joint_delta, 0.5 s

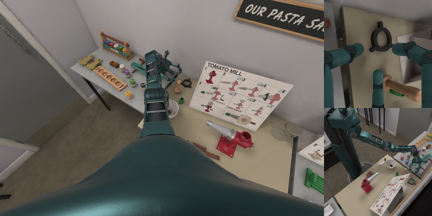R joints -4 55 41 -25 -63 143, 708 -109 82, 1 -74 -67, -86 -35 37, 52, tips 0 -34 152, 30 17 152, -30 17 152. Torso joints 519. Base. Camera 97 -1 676, 51 -1 -86, -2 -100 0

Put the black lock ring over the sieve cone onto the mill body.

R509484493497523507491t500505500i496498500m504498500
